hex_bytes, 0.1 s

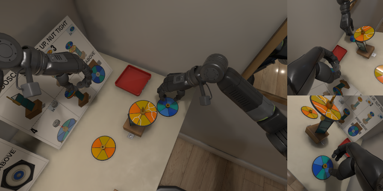R 101 612 331, -1 100 1, -99 -1 16, 30, tips 15 25 125, 24 72 125, 6 69 126, -10 42 58, -22 41 53. L -197 448 288, 0 100 0, -80 0 -61, 18, tips 15 -31 124, 24 -64 125, 6 -64 125, -10 -43 56, -22 -42 51. Base. Camera 691, -1 87 49, 100 1 0

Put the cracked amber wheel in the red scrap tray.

8088096CF7FF7FD85F98D8008008007FA7F18018008008008017EA80F8057F8815800800800800800800F7A800800800800800800800800800800800800800800800800800800
